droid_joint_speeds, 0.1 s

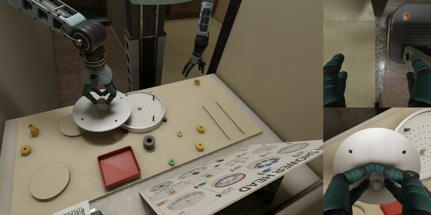R joints 56 84 -85 126 70 -70 -22, 334 -326 907, 0 0 -100, 38 92 0, 0, tips 19 -9 126, 19 2 124, -19 19 131, -19 -20 131. L joints -61 32 -14 98 5 -32 120, 0 309 640, 0 0 -100, 0 -100 0, 112, tips 19 66 131, 19 -66 131, -19 -66 131, -19 66 131. Torso joints 783. Base. Camera 818 -359 1358, -60 33 -73, 41 91 8

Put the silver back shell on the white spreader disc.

[0.43, -0.78, -0.44, 0.01, -0.16, -0.25, 0.79, 1.00, 0.000, 0.000, 0.000, 0.000, 0.000, 0.000, 0.000, 0.000, 0.000, 0.000, 0.000, 0.000, 0.01, 0.00, -0.01, -0.02, 0.00, 0.00, 0.00, 0.00, 0.000, 0.000, 0.000, 0.000, 0.000, 0.000, 0.000, 0.000, 0.000, 0.000, 0.000, 0.000, 0.003, 0.000, 0.000, 0.00]
